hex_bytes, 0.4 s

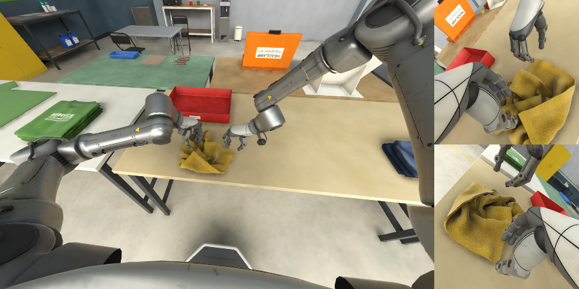R 80 531 448, -6 100 3, -91 -7 40, 39, tips 14 23 134, 25 78 136, 6 79 135, -11 79 131. L -103 470 423, -5 100 -7, -61 -9 -79, 38, tips 14 -24 135, 25 -78 136, 7 -78 135, -11 -78 132. Base. Head 6 49. Camera 591, 0 75 66, 100 0 0

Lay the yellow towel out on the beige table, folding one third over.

8088088177F88177D79E380080080080080080080080080080080080081A7FF80B7E17FC7FDA1F800800800800800800800800800800800800800800800800800
